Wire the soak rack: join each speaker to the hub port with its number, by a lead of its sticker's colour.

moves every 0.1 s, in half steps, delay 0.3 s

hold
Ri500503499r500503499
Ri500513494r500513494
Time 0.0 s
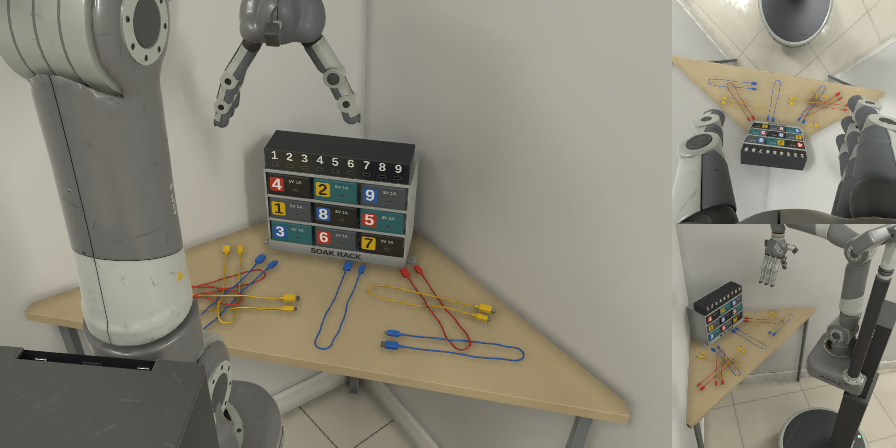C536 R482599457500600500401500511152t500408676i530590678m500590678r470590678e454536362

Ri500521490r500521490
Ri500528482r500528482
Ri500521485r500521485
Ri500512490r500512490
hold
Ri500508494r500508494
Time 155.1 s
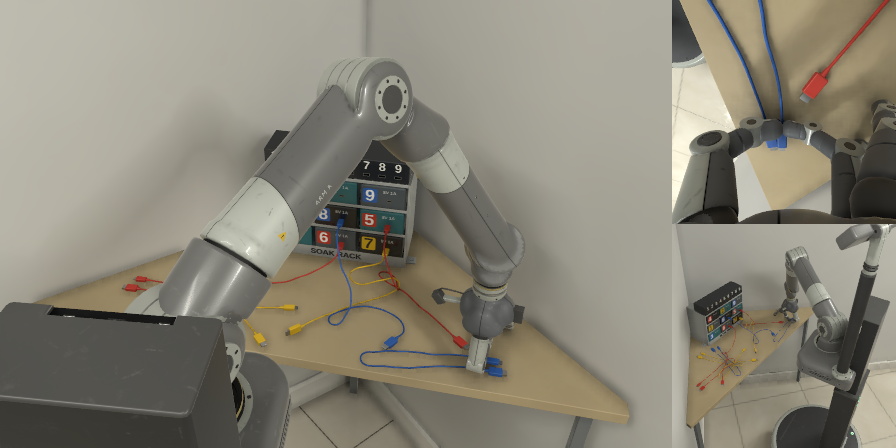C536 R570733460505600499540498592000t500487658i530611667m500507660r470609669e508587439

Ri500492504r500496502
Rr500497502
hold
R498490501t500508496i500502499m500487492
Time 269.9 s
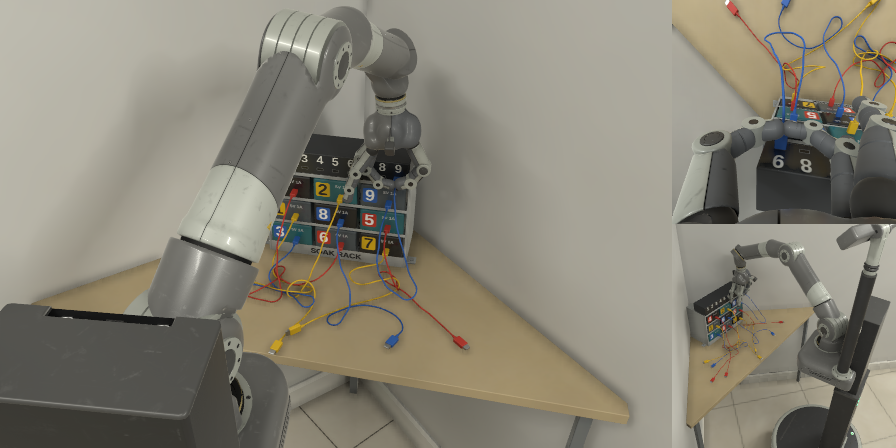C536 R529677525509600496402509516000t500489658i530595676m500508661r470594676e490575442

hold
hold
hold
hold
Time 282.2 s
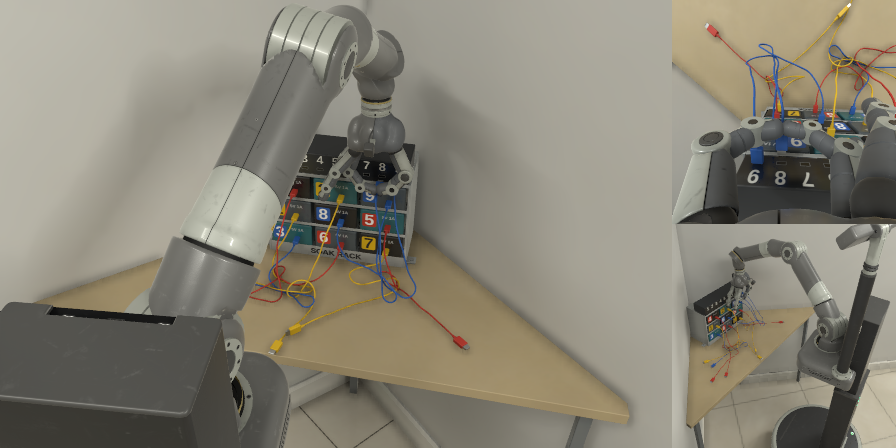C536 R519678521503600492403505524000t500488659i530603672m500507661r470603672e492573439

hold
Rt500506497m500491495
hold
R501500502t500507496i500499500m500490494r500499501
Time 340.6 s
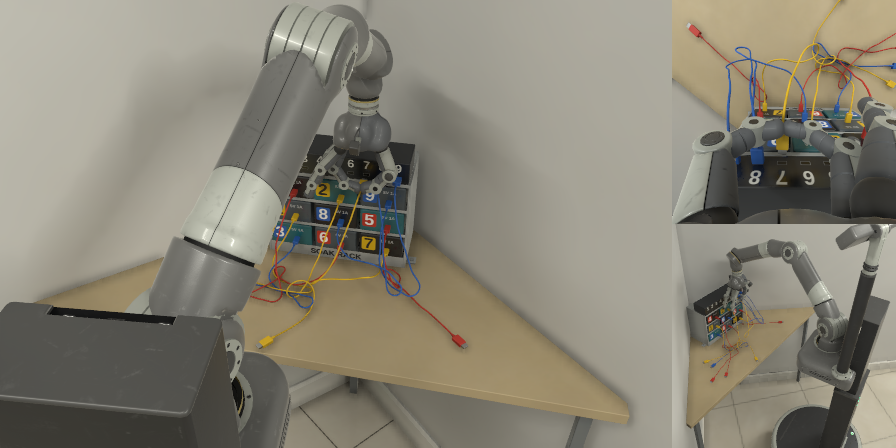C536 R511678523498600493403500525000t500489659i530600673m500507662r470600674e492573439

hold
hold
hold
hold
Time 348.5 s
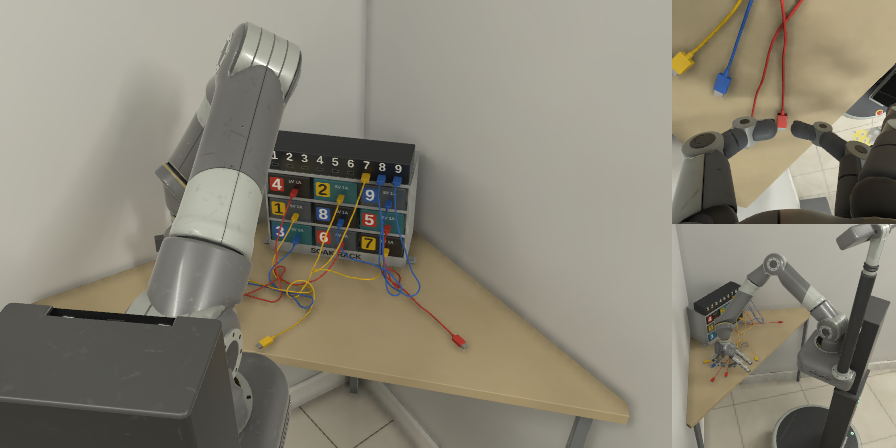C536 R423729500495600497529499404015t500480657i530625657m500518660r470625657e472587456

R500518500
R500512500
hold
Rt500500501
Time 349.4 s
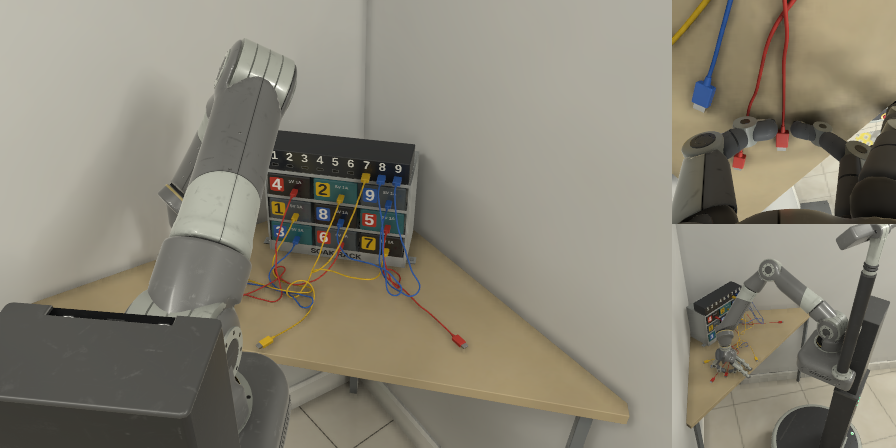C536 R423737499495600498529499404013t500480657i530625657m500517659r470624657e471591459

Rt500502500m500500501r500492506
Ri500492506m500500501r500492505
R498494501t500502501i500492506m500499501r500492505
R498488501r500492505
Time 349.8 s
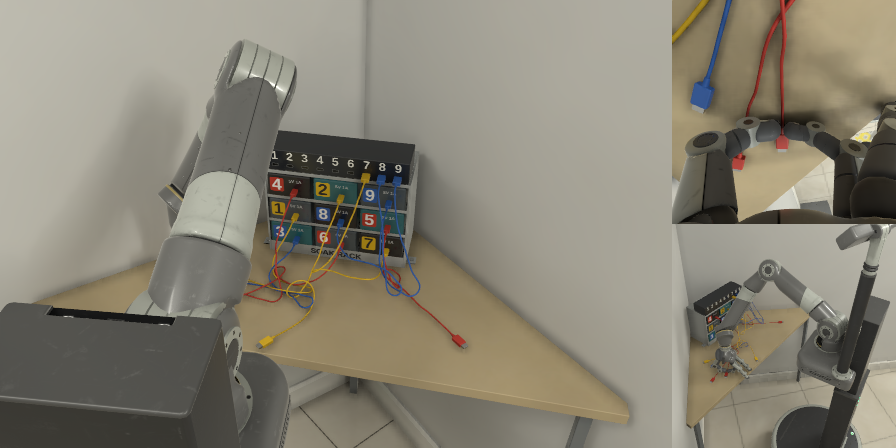C536 R423738499496600497529498404001t500484655i530620661m500509656r470615665e471592459

R500480500t500502500i500492506m500498500r500492505
R500472500t500502500i500492505m500498500r500492505
R500466500t500502500i500492505m500498500r500493504
R500468500t500500502i500505496m500502503r500510494
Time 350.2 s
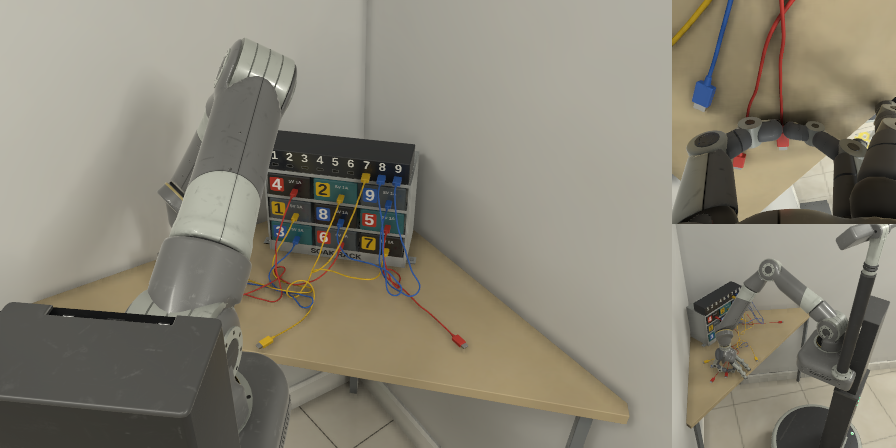C536 R423736499496600497529498404000t500486656i530614666m500509657r470605671e471590458

R502482499t500503501i500517488m500499502r500525482
Rt500504501m500498502
Rt500501500m500499500r500516488
R500498500t500502499i500502499m500497498r500504497
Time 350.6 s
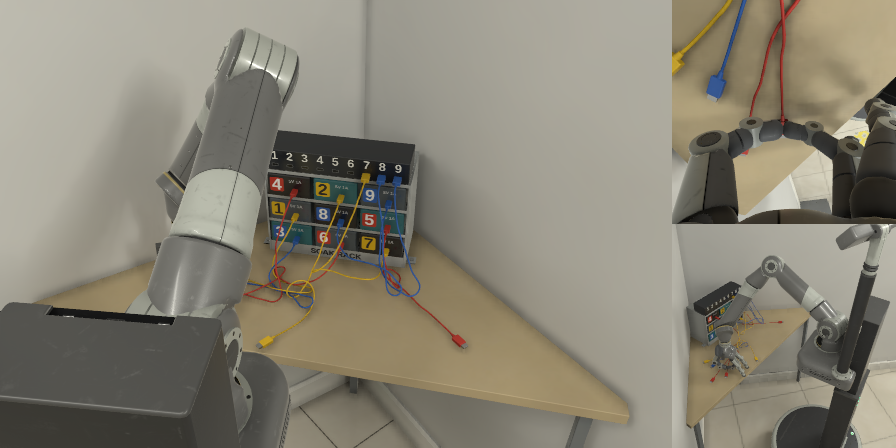C536 R423730499495600497529499404000t500487657i530608670m500508658r470600674e472586456

R498480501502500499500t500500499m500499498
R496458500501502497500t500496499i500499500m500504499r500499501
R497462499501502497500t500492500i500501499m500509500r500501499
Rt500492500m500509501
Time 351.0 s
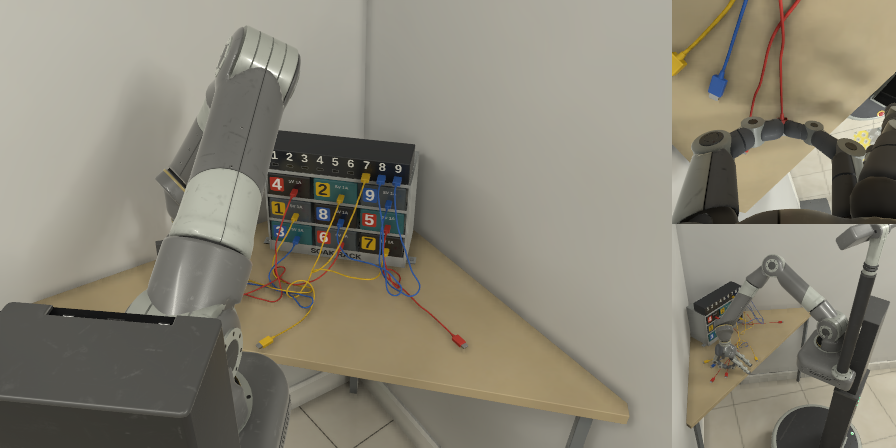C536 R423729499495600497529499404000t500488658i530624658m500508660r470624658e472584455

Rr500501499
hold
hold
R500518500500494500500
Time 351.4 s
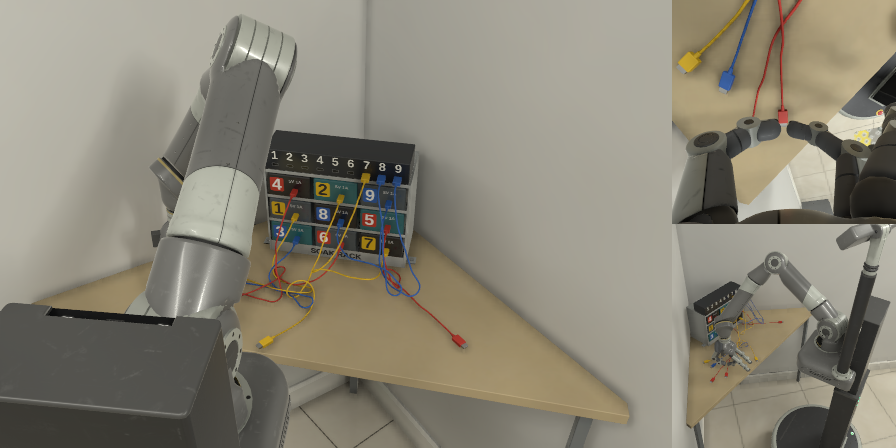C536 R423723499497600498528499404011t500482658i530625657m500516660r470624658e472581453

R501540502498488501500
R501550502499488503500
R501550502501492502500
R502540499500496500500
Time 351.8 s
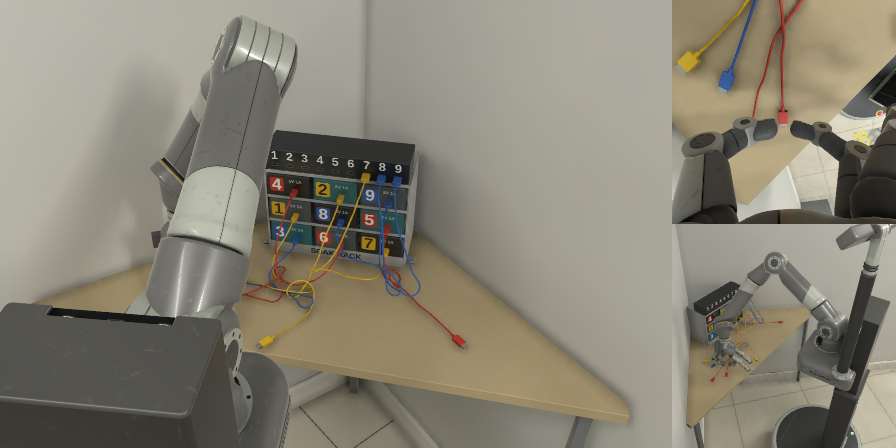C536 R423724499497600498530499405014t500480658i530625657m500518660r470624657e472582453

R500530500500498500500
R500520500
R501512497
R500504500
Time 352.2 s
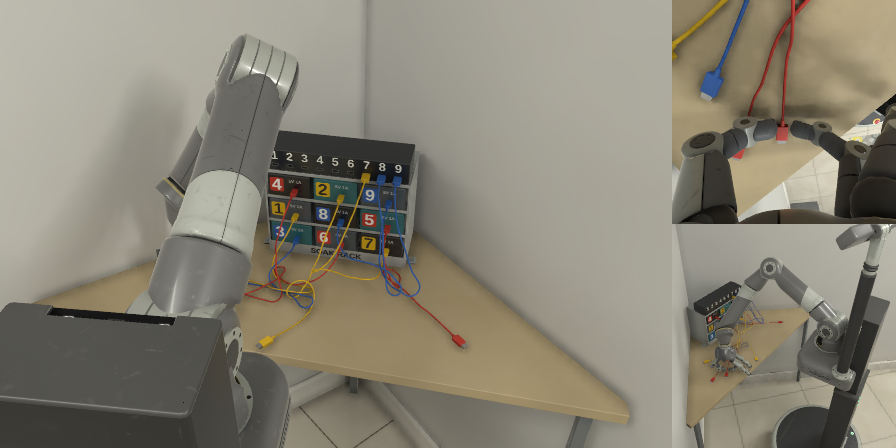C536 R423735500496600497537499407015t500480658i530625657m500518660r470624657e471591458

R500504500
hold
hold
Rt500505501m500496501
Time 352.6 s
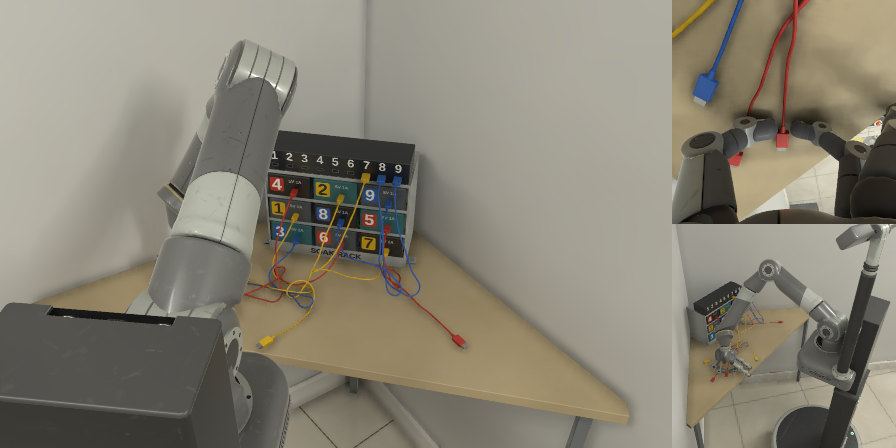C536 R423737500496600497537499407014t500480657i530625657m500518660r470624657e471592459

hold
Rm500495501
Rt500504500m500495500
Rm500495500
Rt500503500m500495500
Rt500503501m500496501
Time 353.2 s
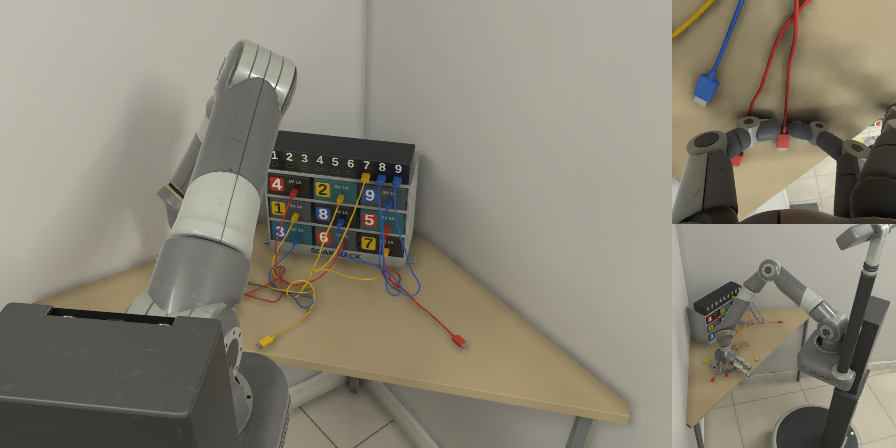C536 R423737500496600497537499407005t500484657i530625657m500513660r470624657e471592459

Rt500503501
Rt500499500m500498499
Rt500502498i500495504m500495497r500495504
R499502498i500493506m500494497r500493506
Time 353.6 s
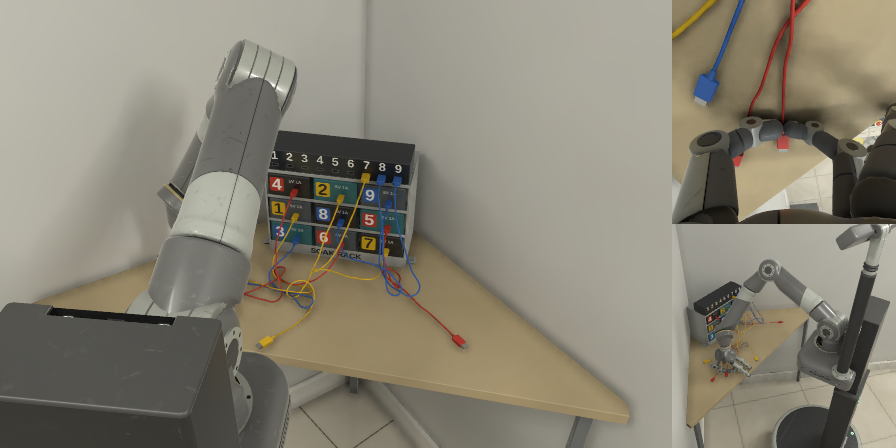C536 R423737500496600497537499407000t500487658i530625657m500509660r470624657e471592459

R500496500i500493506r500493506
R500486500i500492506r500492506
R500476500i500492506m500497498r500492506
R500468500t500501500i500492506m500498499r500493505
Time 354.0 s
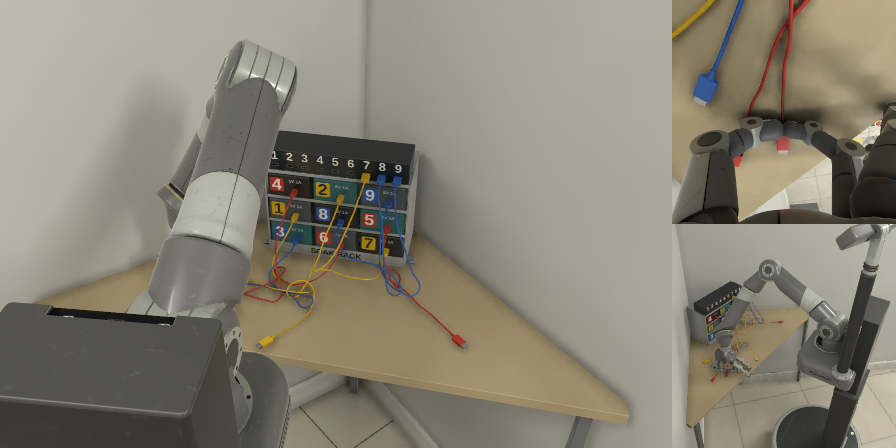C536 R423737500496600497537499407000t500487657i530621660m500507659r470620661e471591459

R500466500i500493504r500494504
R500472500i500496502r500497502
R502486499
R502496499
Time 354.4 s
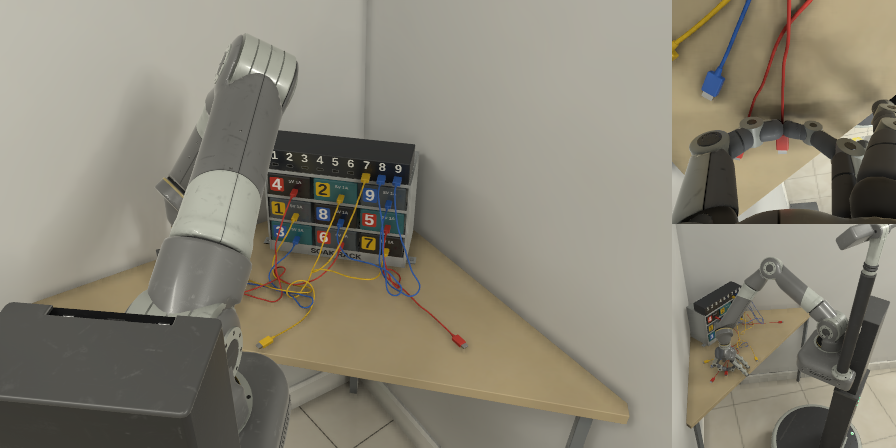C536 R423732500496600497537499407000t500487657i530612667m500507660r470611667e472587456

hold
Ri500502499r500501499
R500496500t500503499i500503499m500496498r500502498
R505482502500506500500i500504498r500503498
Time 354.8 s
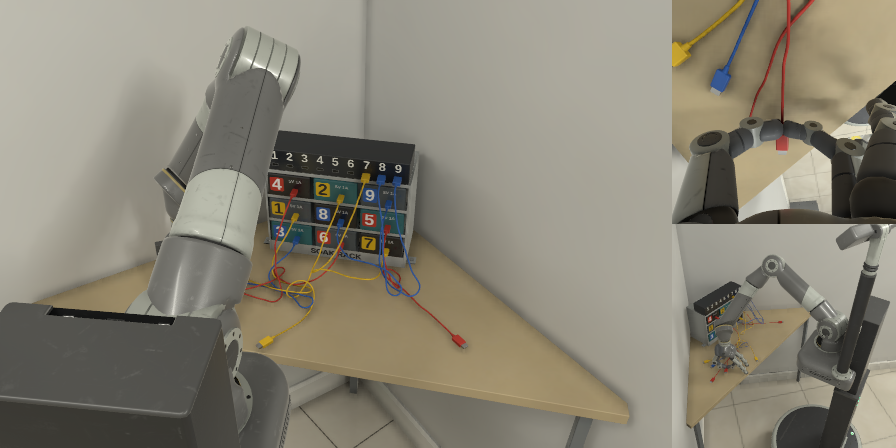C536 R423729500496600497537499407000t500487657i530609668m500507660r470609669e472586456

R515468503500514500500i500503498r500504497
R530458505502524499500
R543452509502538499500i500502498r500502498
R556446511501550497500r500502499
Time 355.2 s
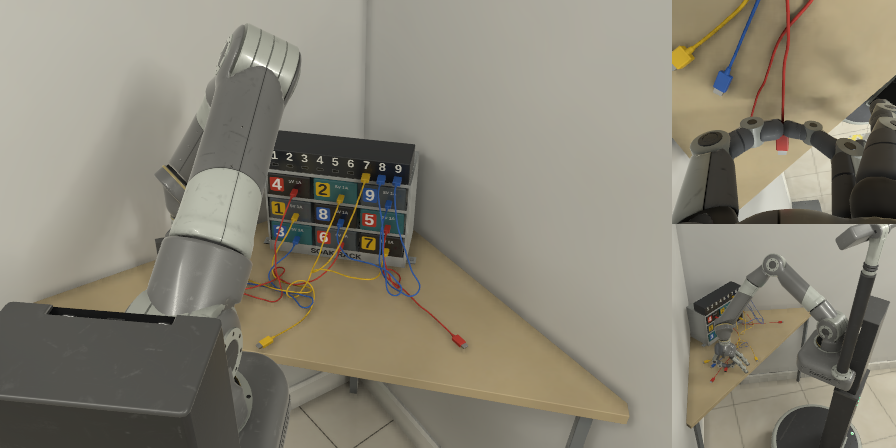C536 R424725500496600498532499405000t500488657i530612667m500507660r470612667e473583454

R566442513501556497500i500502499r500502499
R569440515501560497500i500502499r500502499
R571440514500564496500i500502499
R571442514500564496500i500501499r500502499
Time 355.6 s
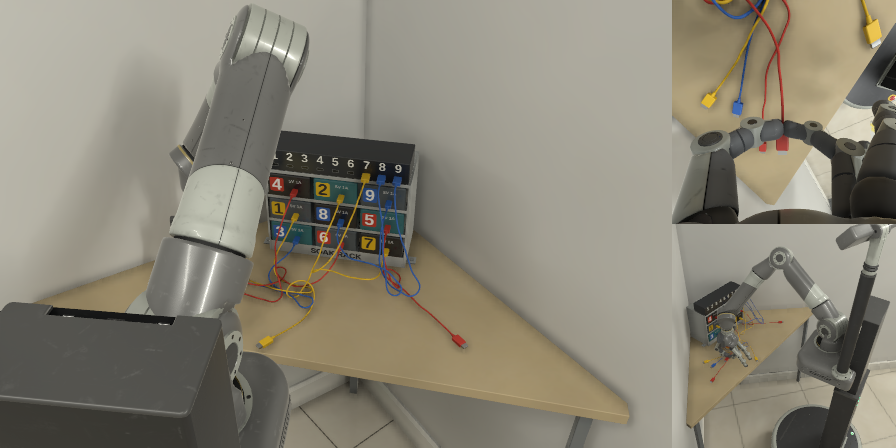C536 R436714502497600501497500400000t500488657i530615665m500507660r470615665e477573446

R572442516500562496500i500501499
R574444515498564496500i500501499r500501499
R572444516498564496500m500495498r500503497
R574446515497562495500
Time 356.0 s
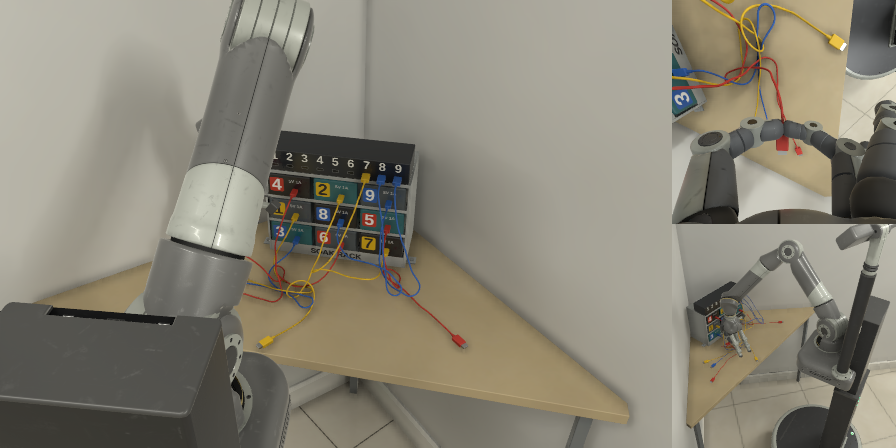C536 R452701506500600502451502413000t500488657i530616664m500507660r470618663e479565437

R575446517497562495500t500503498m500494497r500499500
R577452518498564496500t500504498i500499501m500493496r500497502
R581456520498564496500
R584462521496562497500t500505497i500498501m500492495r500498502
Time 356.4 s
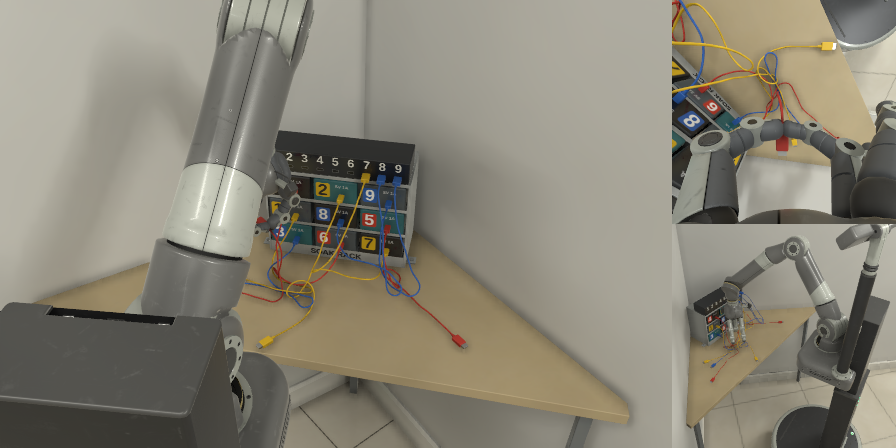C536 R468688509503600499415503447000t500488658i530617663m500507660r470619661e479560431

R585470523496560497500
R588480528496556497500t500506496i500498501m500490494r500498502
R581488534496550497500
R566494539496538497500
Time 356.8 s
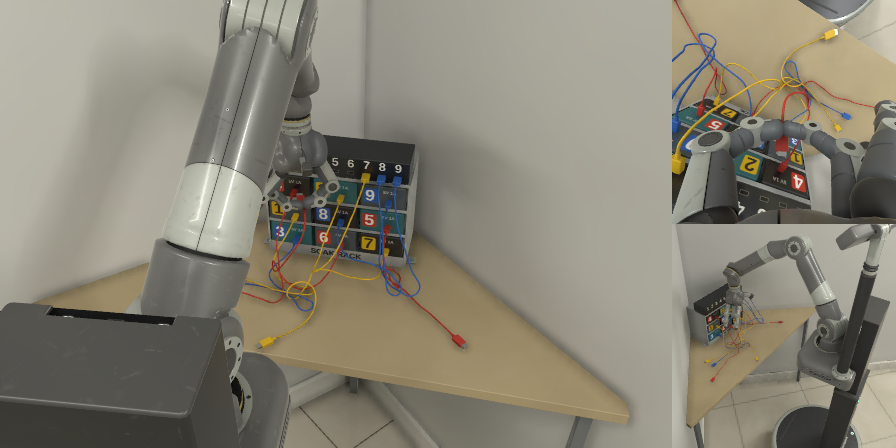C536 R486680514504600496400503492000t500488658i530615664m500507660r470616664e481561431

R547496541497526499500t500508496i500498502m500488493r500498501
R526498536499514498500
R513500525t500508495i500498502m500487492r500498501
R504500512t500509495i500497502m500486491r500498502
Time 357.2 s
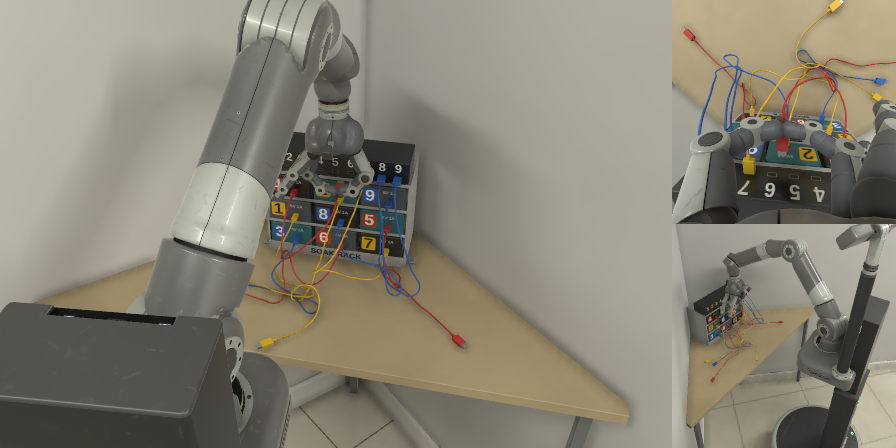C536 R501678522502600492403504523000t500488658i530614665m500507660r470614666e485568438

Ri500496503m500485490r500495503
Rt500510494i500494504m500484490r500492505
Ri500493504m500483489
R502500504t500511494i500494504r500492505
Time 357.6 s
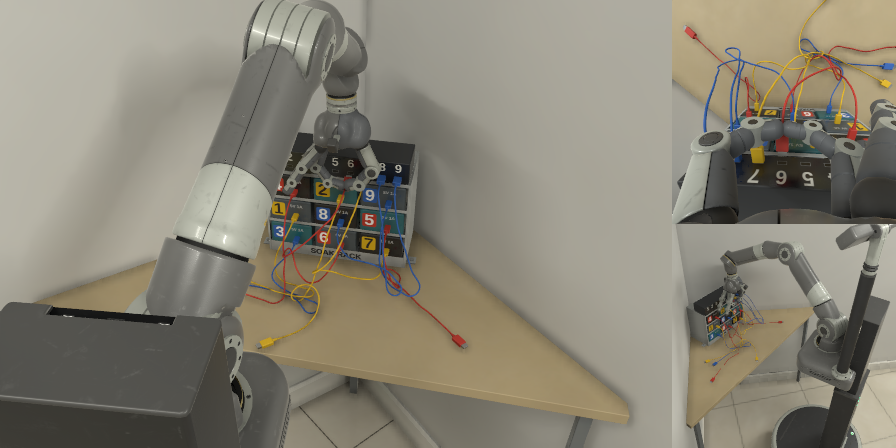C536 R503678525503600492403505525000t500488658i530611668m500507660r470612667e485571441

R502502512498500496500t500511493i500494503r500492504
R503502519i500494503m500482488r500493504
R501502515501500497500
R503500510i500495502r500496502
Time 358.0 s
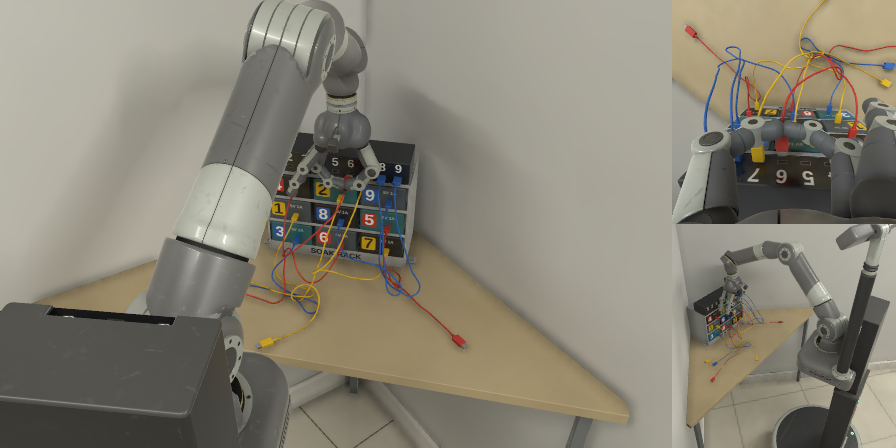C536 R503678526504600491403506525000t500489658i530604672m500507660r470602673e485572442

R503500505i500495502
R501500506500496500500
R500498504502494499500t500513492m500479486
R500496504504492498500t500514491m500477484r500499500
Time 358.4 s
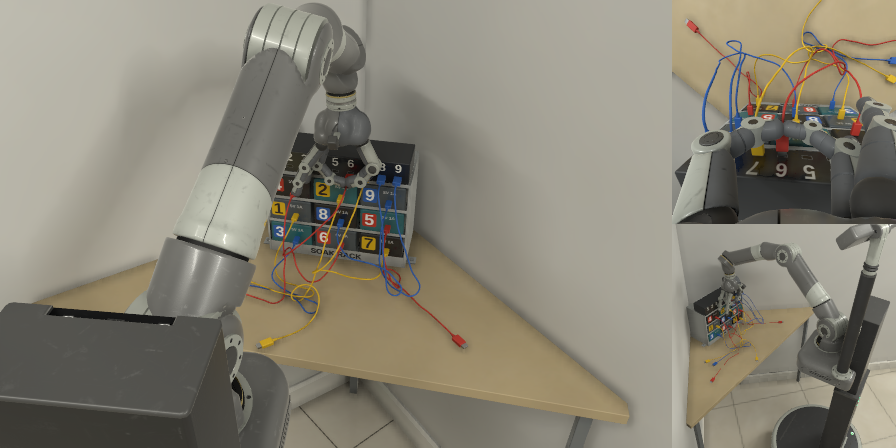C536 R504678529505600492403507525000t500488658i530598675m500507660r470597676e484574444

R500494504504492498500t500515490m500476483r500500499
R500494504502492499500i500502499m500476482r500502499
R498494505503492501500t500516489i500504499m500475481r500504498
R498494510503494501500t500517489i500505498m500474481r500505498
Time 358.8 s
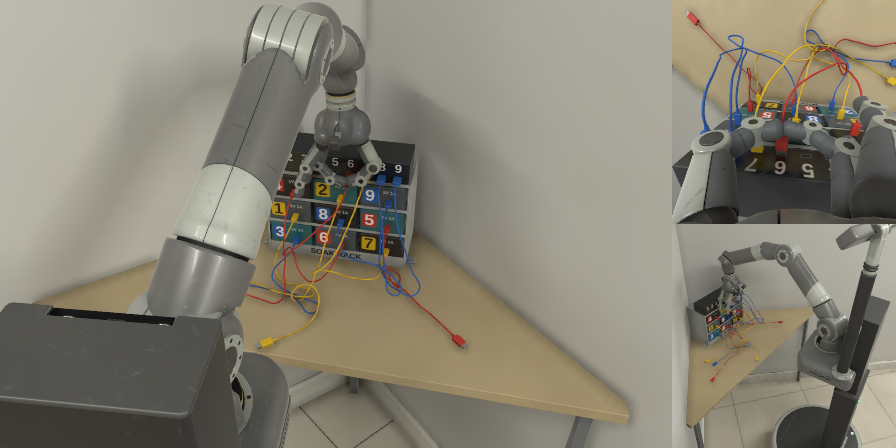C536 R504678529507600494402508519000t500488658i530596676m500507661r470595676e484573443

R501494515502496499500t500517488i500504498m500474480r500504498
R501496520502496499500t500518488m500473479r500504498
R501498520t500519487m500472478r500502499
R503494519
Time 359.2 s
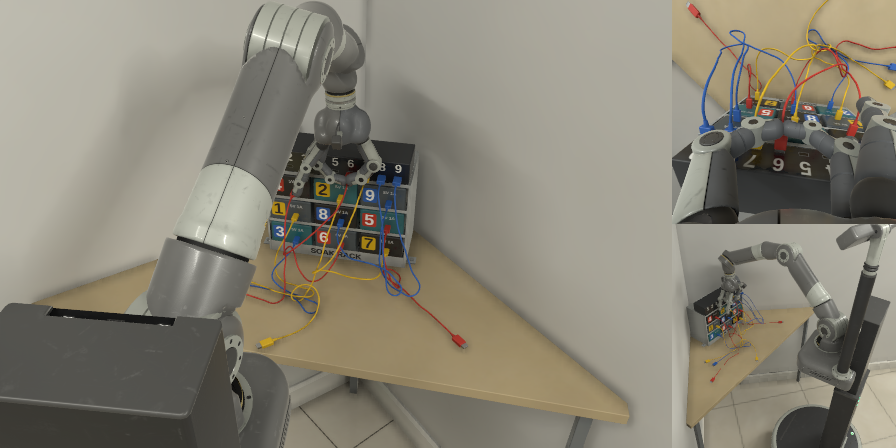C536 R504677530507600495401507515000t500489659i530600674m500507661r470599674e485574443

R504496520t500519486m500470477
Rt500520485m500470475r500499500
hold
Rt500521485i500499501m500468474r500499501
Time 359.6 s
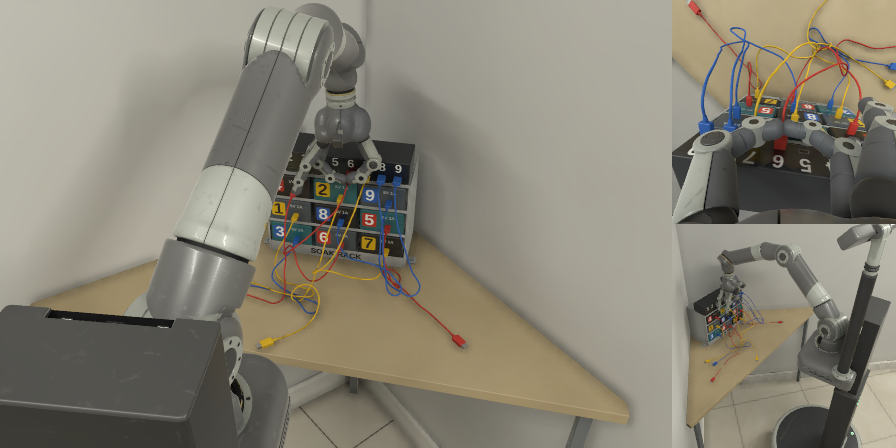C536 R504677531506600494401507515000t500489659i530601673m500507662r470601673e485575444

R502496517t500519486i500500501m500470476r500501500
R502498508t500510491i500508495m500482485r500505497
R501500502t500497497i500516490m500501495r500518488
Rt500491500i500520486m500511499r500522485
R501498502t500490500i500516489m500512499r500519487
Rt500490500i500510492m500512501
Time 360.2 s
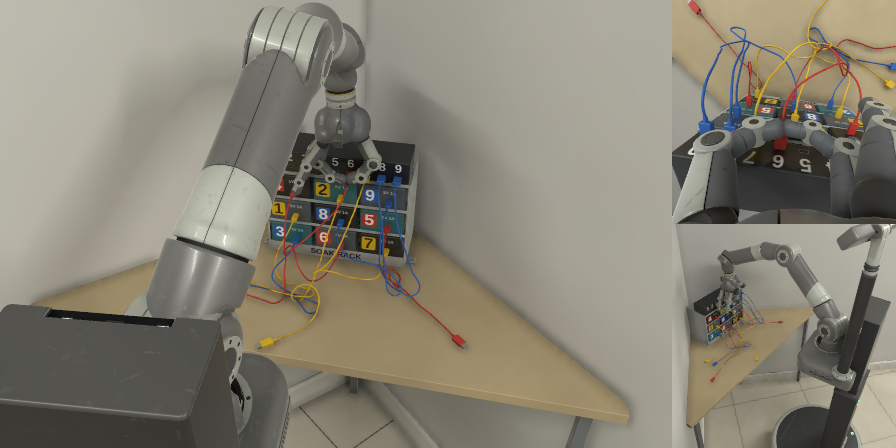C536 R504677531507600495401507515000t500489659i530604672m500507661r470603672e485574443

R499500498t500494500m500505501
R499500494t500499500i500502498m500501501r500501499
R498494488m500499500
R499484478500504500500
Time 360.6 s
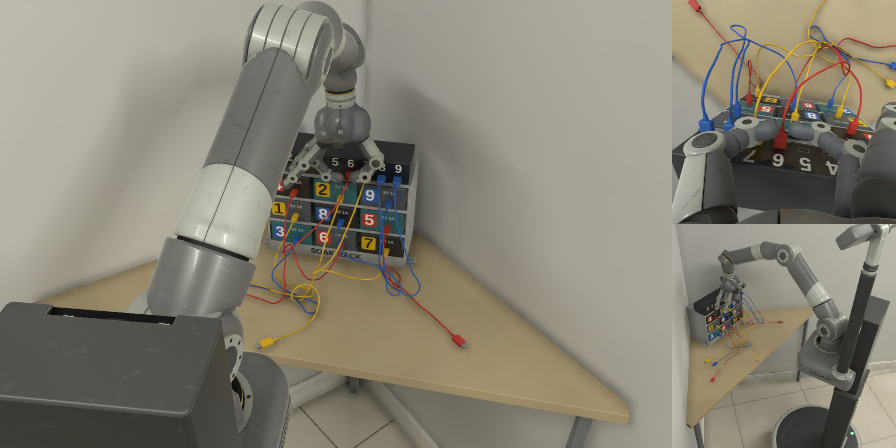C536 R504677531507600495401507514016t500479658i530623658m500519660r470624657e485573443

R504472464500510500500i500502498
R515466442501518502500
R526468425501528502500
R537474412501538502500
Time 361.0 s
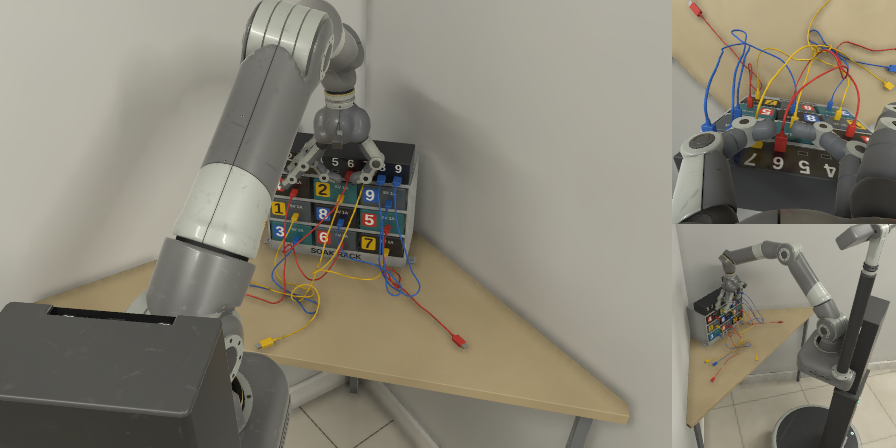C536 R504675527507600495402508516016t500479658i530623659m500519660r470625657e484569439

R546482408503546501500
R550490407503552501500
R553498408501556502500
R553504413501558502500
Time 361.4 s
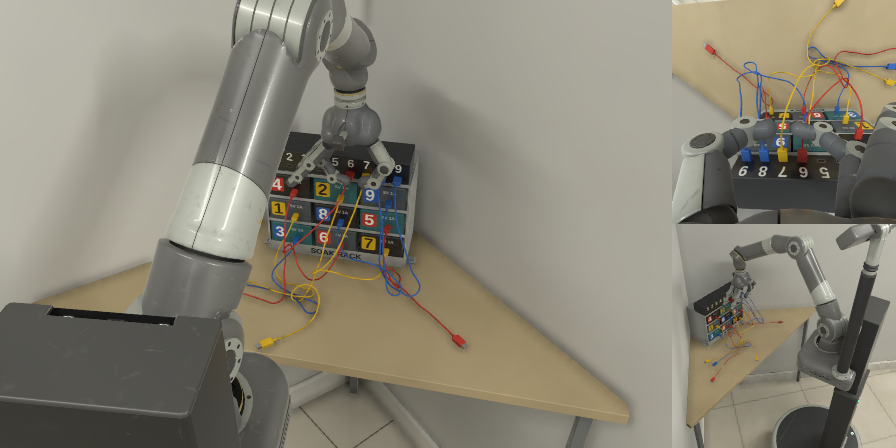C536 R510669510505600496408506540016t500479658i530623659m500519660r470625657e484557425

R554512419503560501500
R555522425502562499500
R558532435500564500500
R556542448502566499500
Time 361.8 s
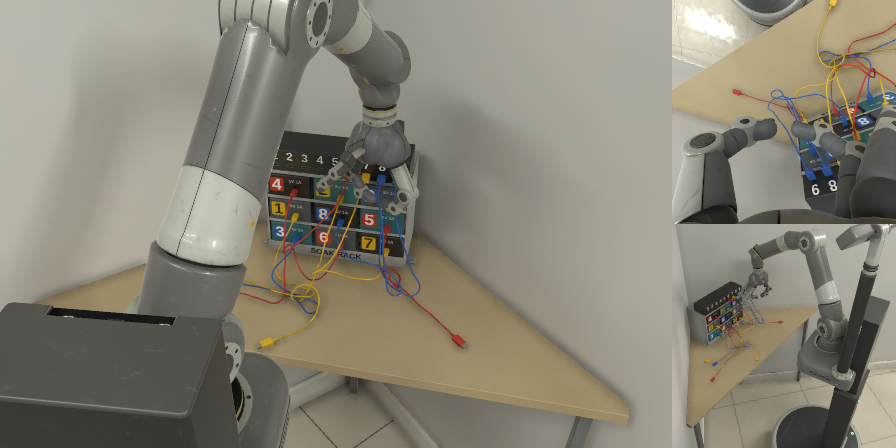C536 R521668493503600497429504571016t500479658i530623659m500519660r470625657e484552416

R554552457502566499500
R551560468501568497500
R549568481501568497500
R546574493503566496500
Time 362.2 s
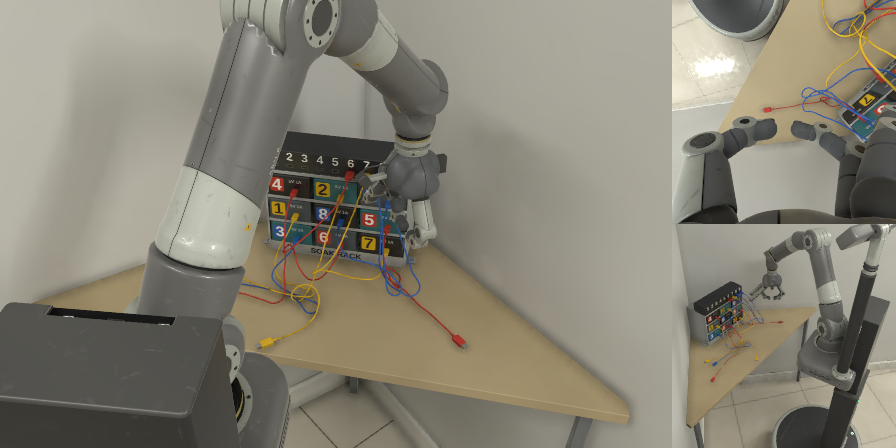C536 R534677477501600498478503597016t500479658i530623659m500519660r470625657e487552413

R546578501503564496500
R542582507502564495500
R539584513500562496500
R535584520500560496500
